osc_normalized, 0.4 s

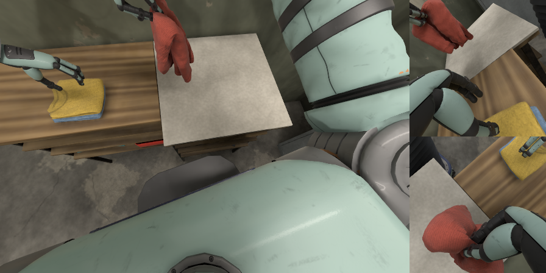R 510 -51 254, -12 -75 -64, 10 64 -76, 0, tips 13 30 106, 18 42 105, 4 42 105. L 505 234 127, -1 0 -100, -9 100 0, 44, tips 13 -11 105, 18 -68 106, 4 -68 105. Base. Head -20 63. Camera 138 -20 475, 26 -16 -95, -34 -94 6

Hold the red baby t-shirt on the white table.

[0.000, 0.000, 0.000, 0.000, 0.000, 0.000, 1.00, 0.000, 0.000, 0.000, 0.000, 0.000, 0.000, 0.000, 0.000, 0.000, 0.000, 0.000, 0.000, 0.000, 0.000, 0.000, -0.09, 0.000, 0.000, 0.000, 0.000, 0.000, 0.000, 0.000, 0.000, 0.000, 0.000, 0.000, 0.000, 0.000, 0.000]
